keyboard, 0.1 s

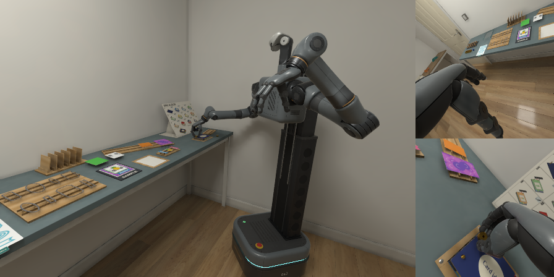R -77 422 1604, 0 100 -1, -99 0 14, 15, tips 17 31 123, 25 64 124, 6 62 125, -13 40 66. L 216 82 690, 0 100 0, 97 0 25, 96, tips 17 13 122, 29 -106 123, 6 -107 125, -18 -107 121. Base. Camera 1257, 1 27 96, 100 -3 0

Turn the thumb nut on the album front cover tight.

R> s1 e8 x15 thumb 2 10 -7 index -1 -5 -2 middle 0 -5 -3
